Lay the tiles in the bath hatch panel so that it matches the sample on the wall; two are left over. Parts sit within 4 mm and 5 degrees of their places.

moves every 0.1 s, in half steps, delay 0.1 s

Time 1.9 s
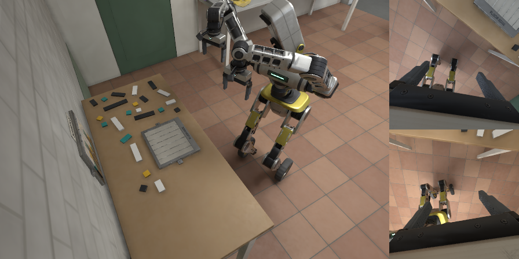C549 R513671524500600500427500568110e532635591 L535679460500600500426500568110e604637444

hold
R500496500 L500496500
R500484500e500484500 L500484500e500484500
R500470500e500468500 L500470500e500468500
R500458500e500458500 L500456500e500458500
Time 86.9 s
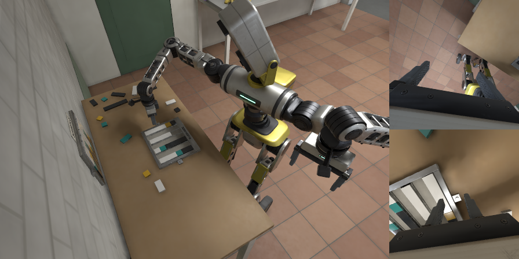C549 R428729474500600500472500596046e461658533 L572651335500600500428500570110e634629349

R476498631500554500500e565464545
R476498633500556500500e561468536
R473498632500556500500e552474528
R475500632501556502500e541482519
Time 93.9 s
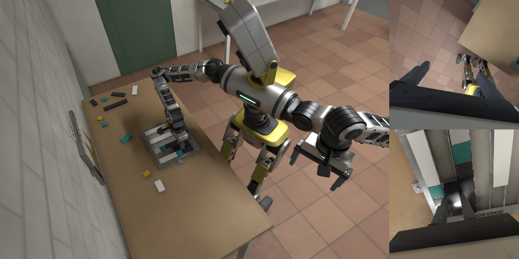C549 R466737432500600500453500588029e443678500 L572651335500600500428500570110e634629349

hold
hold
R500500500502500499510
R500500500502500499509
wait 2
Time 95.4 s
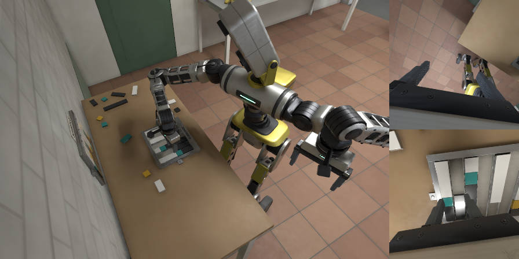C549 R455729421500600500440500580046e441676492 L572651335500600500428500570110e634629349

R411504417500466500500e496494421
R415508420498466501500
R420510426499470503500
R436512440499476503500
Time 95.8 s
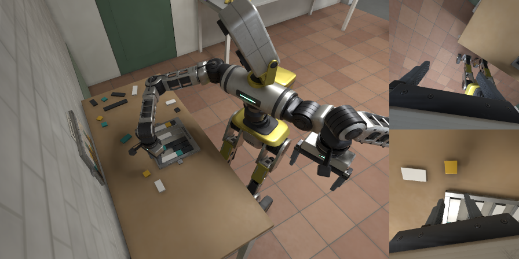C549 R439730406501600501424500566046e440676476 L571651335500600500428500570110e634629349

R457512459499484503500
R476510479498490501500
R489504492
hold
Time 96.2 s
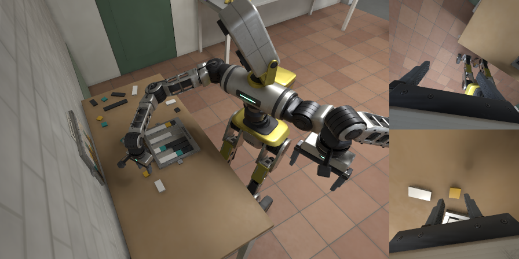C549 R427732395501600501415500553046e442676465 L572651335500600500428500570110e634629349

hold
hold
R500508500501524502500
R500516500501546502500
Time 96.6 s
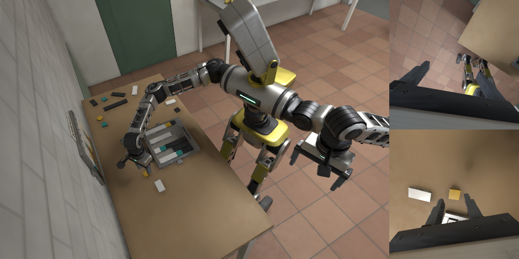C549 R426732394500600500416500554046e442676465 L572651335500600500428500570110e634629349

R500522500500546500500
R500524500500534500500
R502528499500522500500
R500528500500514500500
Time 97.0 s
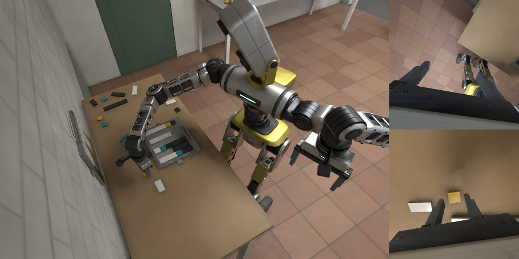C549 R426737394500600500435500576046e443679464 L572651336500600500428500570110e634629349

R500520500
R501510502500502500477
hold
hold
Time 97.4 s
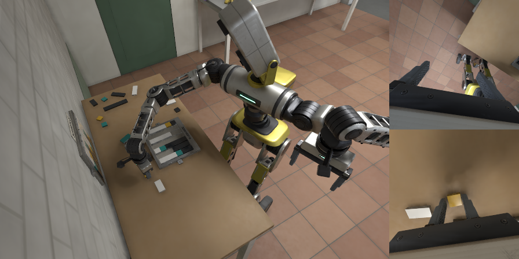C549 R426741394500600500439500579029e443681464 L572651335500600500428500570110e634629349

hold
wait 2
R499488498500500500490
R501474502
R509458509e491478518
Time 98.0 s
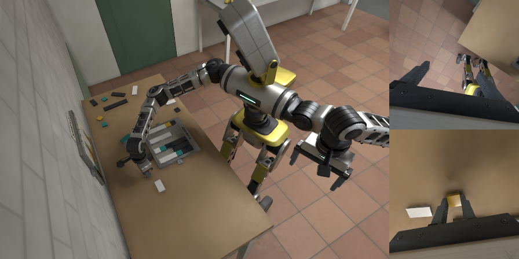C549 R426739394500600500439500579029e443681464 L571651335500600500428500570110e634629349

R520454521500504500500e489476530
R538460544500508500500
R555476564500510500500
R567492578502512499500
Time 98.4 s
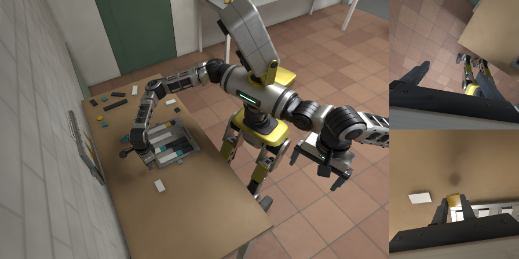C549 R432730401499600500442500582029e441677471 L572651335500600500428500570110e634629349

R571502583501514497500
R569512579501514497500
R563518571502512499500
R547520553502510499500
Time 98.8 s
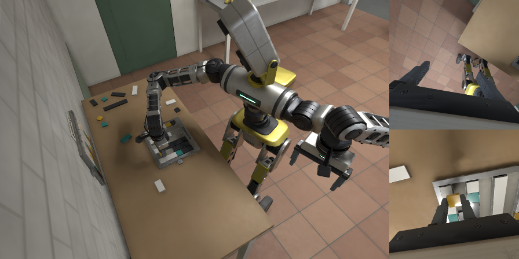C549 R445731416500600500449500586029e441677488 L572651336500600500428500570110e634629349

R528518533
R512512514
R504504504
hold
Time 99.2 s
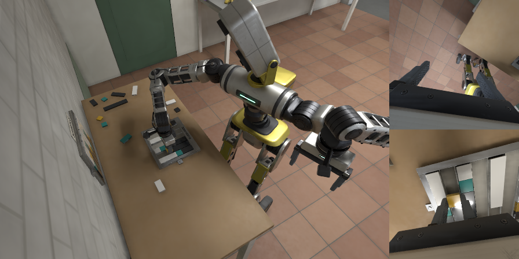C549 R452734424500600501453500588029e442678495 L572651336500600500428500570110e634629349

R500500500
hold
R500506500
R500512500
R505512502498502501500
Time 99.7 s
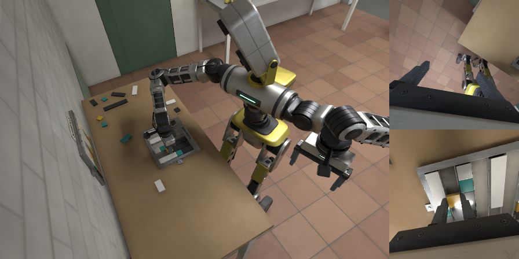C549 R452734424500600501453500588029e442678495 L572651335500600500428500570110e634629349

R509508504
R507506505500500500500
R504506503e498494501
R500504500
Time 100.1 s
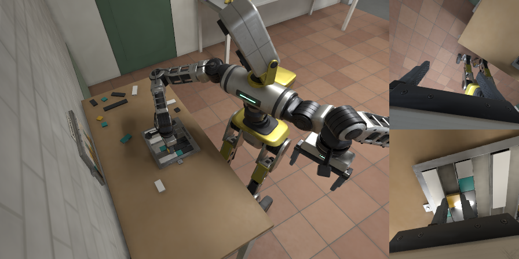C549 R453737425500600500454500589029e443679496 L572651336500600500428500570110e634629349

hold
hold
R500500500500500500510
R500500500500500500509
hold
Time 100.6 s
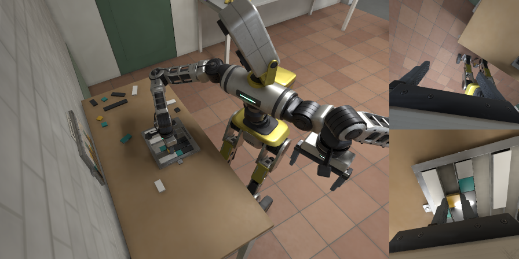C549 R453737425500600500454500589037e442678496 L572651335500600500428500570110e634629349

hold
hold
R500488500
R499476498500502500508
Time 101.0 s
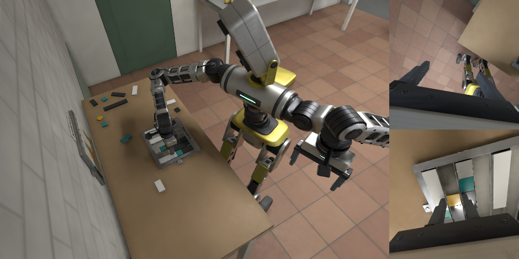C549 R453737425500600500454500589038e442678496 L572651335500600500428500570110e634629349

R497468490500508500500
R495470478500518500500
R492478457500538500500
R487486439500556500500
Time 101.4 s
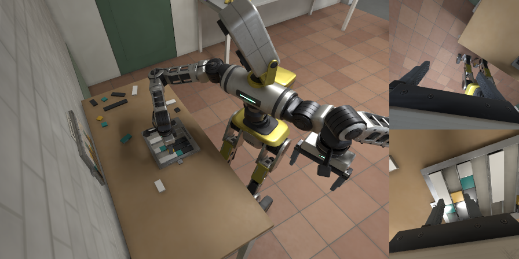C549 R453731422500600500463500593046e442677494 L572651336500600500428500570110e634629349

R484492425500568500500
R482496420500572500500
R481498418500574500500
R483500417500576500500e509506419
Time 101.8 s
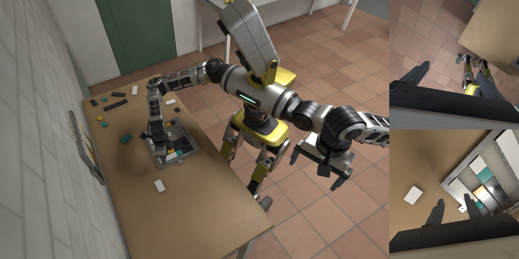C549 R449729406500600500513500599046e441679479 L572651335500600500428500570110e634629349

R482502415498576501500e513504419
R483504417499574503500e517500422
R484508423498570501500
R485512431500564500500
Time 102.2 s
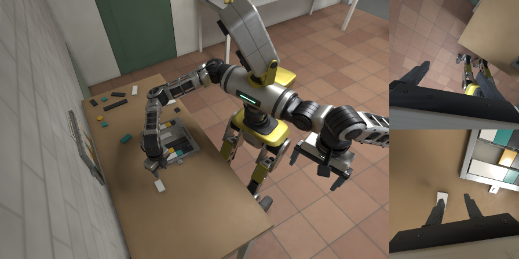C549 R445730388500600501564500577046e444680461 L572651335500600500428500570110e634629349

R488512450500546500500
R493508468498528501500
R495506485
R497502495499504503500
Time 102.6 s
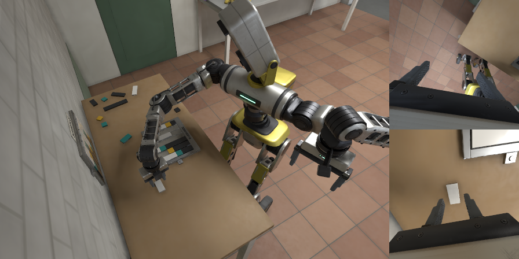C549 R443732378501600500584499554046e448681450 L572651335500600500428500570110e634629349

hold
hold
R500518504499506498500
R501534506499512498500
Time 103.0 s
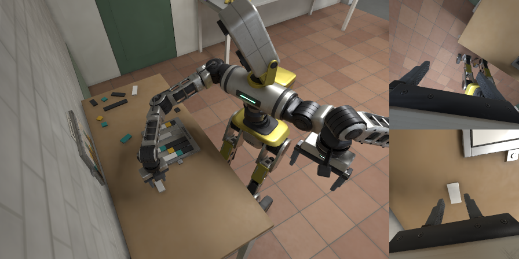C549 R443732378500600500585500553046e448681450 L572651335500600500428500570110e634629349

R500540504500510500500
R498532501
R500520500
R502510499500500500477
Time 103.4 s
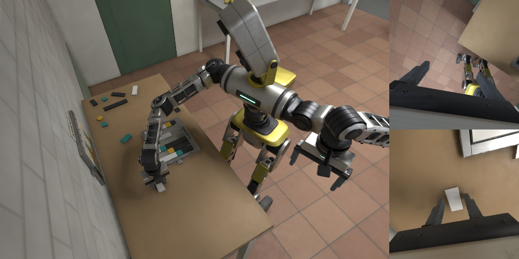C549 R443740379500600500588500548046e449685450 L572651335500600500428500570110e634629349

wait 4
R498500501500500500490
hold
hold
hold
R500488500
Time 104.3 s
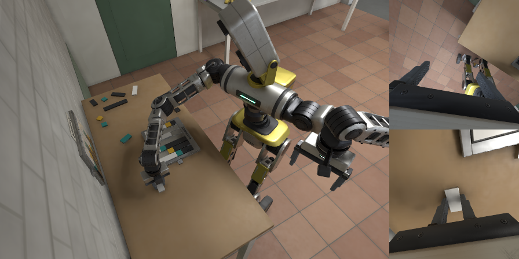C549 R443740379500600500588500548029e449685451 L572651335500600500428500570110e634629349

R501474502
R500458509500492500500
R500452518500480500500
R498462537500460500500e478478536
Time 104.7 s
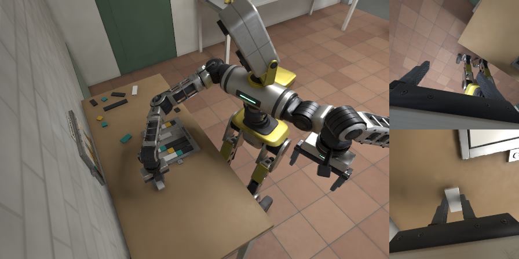C549 R443735379500600500586500550029e448683451 L572651335500600500428500570110e634629349

R498476553500442500500
R497488564500428500500
R499492570500422500500
R499498572502422499500
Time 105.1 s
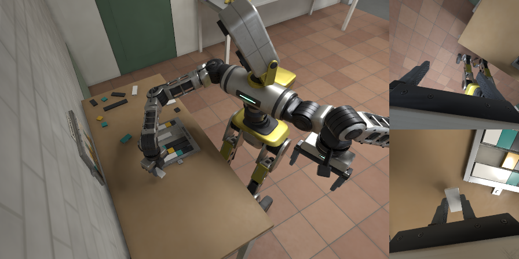C549 R443729390499600499560501580029e443680462 L572651335500600500428500570110e634629349

R499500572502422499500
R499504572502420499500
R498508571500420500500e494484572
R498514566500426500500
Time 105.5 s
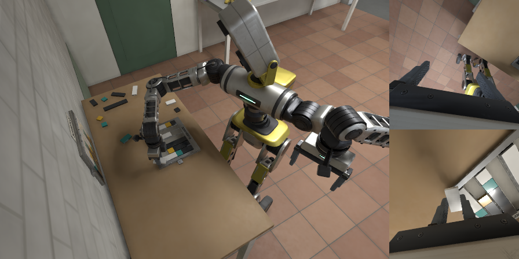C549 R442729407500600500497500600029e441679477 L572651335500600500428500570110e634629349

R498518559500434500500
R499520543502452499500
R500516527502470499500
R499510512500486500500
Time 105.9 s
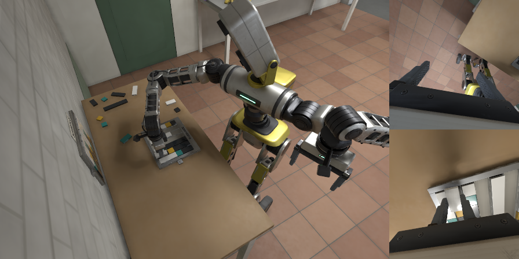C549 R442733418500600500456500590029e441677490 L572651336500600500428500570110e634629349

hold
hold
hold
R502506499
R503510501
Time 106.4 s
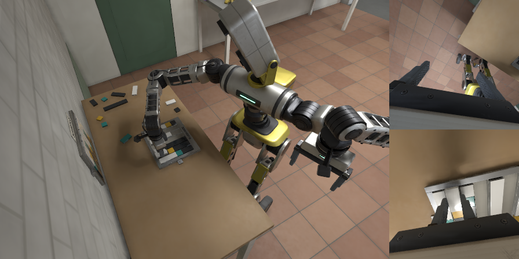C549 R442734419500600500453500588029e441677492 L572651335500600500428500570110e634629349

R506510504
R509508504
R506508504
R503506501
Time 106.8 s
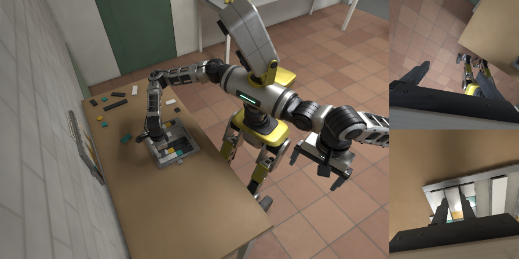C549 R444736420500600500453500588029e441678492 L572651336500600500428500570110e634629349

R500504500
hold
hold
R500500500502500499510
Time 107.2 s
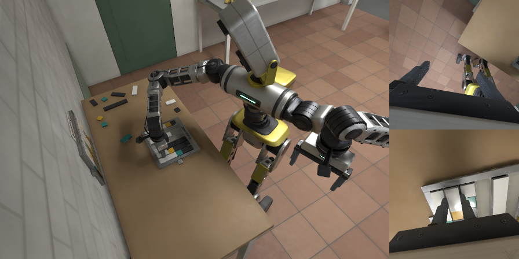C549 R444737420500600500453500588029e442678492 L572651335500600500428500570110e634629349

R500500500502500499509
hold
hold
R500498500
R500488500
